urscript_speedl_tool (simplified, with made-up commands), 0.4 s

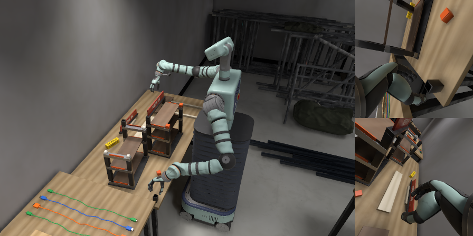R -164 1064 1855, 0 100 0, -66 -1 -75, 43, tips 12 11 104, 18 67 105, 3 67 105. L -112 1253 996, -20 90 -39, 90 1 -44, 43, tips 12 -11 105, 18 -68 106, 3 -67 105. Base. Camera 1336, 1 59 81, 100 -1 0

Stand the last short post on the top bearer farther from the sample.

right: speedl(in_tool([0.000, 0.000, 0.000, 0.00, 0.00, 0.00]), a=5)
right: rq_move(117)
right: set_thumb([0.000, 0.000, 0.000])
right: set_index([0.000, 0.000, 0.000])
right: set_middle([0.000, 0.000, 0.000])
left: speedl(in_tool([0.005, 0.004, 0.014, -0.01, -0.01, -0.01]), a=5)
left: rq_move(115)
left: set_thumb([0.000, 0.000, 0.000])
left: set_index([0.000, 0.000, 0.000])
left: set_middle([0.000, 0.000, 0.000])
set_base([0.000, 0.000, 0.000])
